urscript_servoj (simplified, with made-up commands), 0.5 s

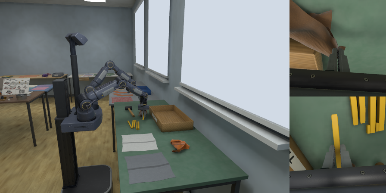R joints -24 74 -4 54 -17 60 -42, 589 38 47, 0 0 -100, -97 26 0, 11. L joints 3 37 -14 88 -11 28 -6, 597 326 143, 39 0 -92, -3 100 -1, 2. Torso joints 594. Base. Camera 312 -1622 688, 17 95 -25, 99 -17 0
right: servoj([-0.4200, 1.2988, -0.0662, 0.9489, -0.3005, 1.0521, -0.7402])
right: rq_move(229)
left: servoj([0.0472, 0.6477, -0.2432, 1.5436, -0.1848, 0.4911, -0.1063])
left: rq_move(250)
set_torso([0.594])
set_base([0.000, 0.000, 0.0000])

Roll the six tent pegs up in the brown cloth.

right: servoj([-0.4068, 1.2665, -0.0691, 0.9983, -0.3047, 1.0323, -0.7487])
right: rq_move(255)
left: servoj([0.0464, 0.6477, -0.2442, 1.5437, -0.1851, 0.4908, -0.1051])
left: rq_move(255)
set_base([0.000, 0.000, -0.0001])
